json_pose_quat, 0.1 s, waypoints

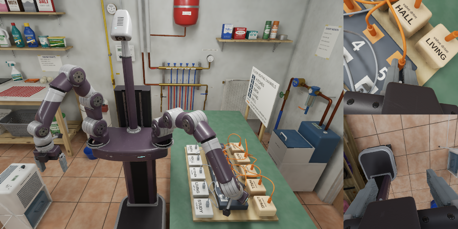R 285 -324 151, 0 0 -100, 0 -100 0, 94. L 387 553 79, -40 47 -79, 76 65 0, 12. Base. Camera 965 224 823, -88 1 -48, 1 100 1
{"right": {"position": [0.285, -0.324, 0.151], "rotation": [0.001, 1.000, 0.000, 0.001], "gripper": 0.094}, "left": {"position": [0.387, 0.553, 0.079], "rotation": [0.298, -0.394, -0.859, -0.137], "gripper": 0.012}, "base": [0.000, 0.000, 0.000]}

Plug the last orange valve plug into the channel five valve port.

{"right": {"position": [0.285, -0.325, 0.151]}, "left": {"position": [0.388, 0.551, 0.076], "rotation": [0.293, -0.396, -0.859, -0.137], "gripper": 0.000}, "base": [0.001, 0.000, 0.000]}
